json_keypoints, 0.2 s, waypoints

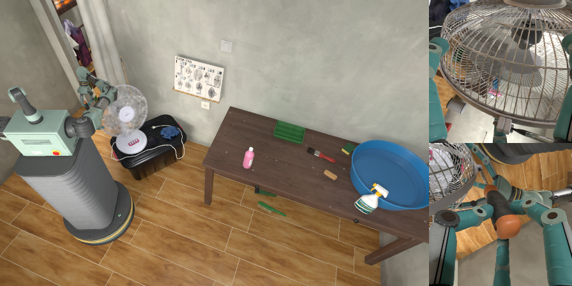R 501 -18 243, -33 15 -93, -27 93 24, 26, tips 0 -18 145, 22 9 146, -15 14 146. L 511 -63 25, 42 -88 -21, 76 21 62, 142, tips 0 87 144, 67 -39 147, -78 -47 142. Base. Camera -948 -871 1614, 61 -6 -79, -4 -100 4
{"right": {"points": [540.5, -35.1, 355.3, 506.8, -39.0, 238.0, 494.5, 3.8, 249.0], "thumb": [0.0, -18.4, 145.1], "index": [22.0, 9.4, 146.2], "middle": [-15.3, 13.9, 145.6]}, "left": {"points": [460.0, 42.5, 50.4, 572.2, -45.8, 75.0, 449.8, -80.5, -25.4], "thumb": [0.0, 86.8, 143.6], "index": [67.1, -38.8, 147.1], "middle": [-77.7, -46.9, 141.8]}, "base": [0.0, 0.0, 0.000]}

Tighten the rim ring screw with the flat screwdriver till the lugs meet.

{"right": {"points": [528.4, -36.2, 360.4, 501.0, -30.8, 242.7, 500.4, -0.4, 248.3], "thumb": [2.0, 2.5, 133.2], "index": [-24.3, -4.4, 111.2], "middle": [24.4, -5.2, 111.7]}, "left": {"points": [461.2, 42.5, 50.3, 572.1, -46.5, 73.6, 451.2, -79.9, -25.0], "thumb": [0.0, 80.9, 146.0], "index": [67.1, -38.6, 147.2], "middle": [-67.3, -38.8, 146.7]}}
